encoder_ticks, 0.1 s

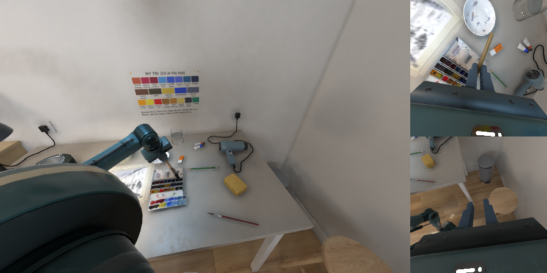R joints 1 39 38 127 78 -102 152, 384 -365 243, 57 42 -70, 65 -76 8, 23. L joints -16 59 22 119 47 -87 86, 389 484 127, 38 21 -90, 90 -32 30, 8. Torso joints 368. Base. Head 35 33. Camera 102 51 565, 69 48 -55, 57 -82 0
2060,2494,2481,3490,2931,891,3773,23,1864,2715,2294,3402,2581,1055,3030,8,368,0,0,2048,2444,2426

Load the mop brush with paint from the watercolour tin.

2060,2495,2481,3490,2931,891,3773,23,1859,2698,2267,3386,2552,1087,3027,0,368,0,0,2048,2442,2426
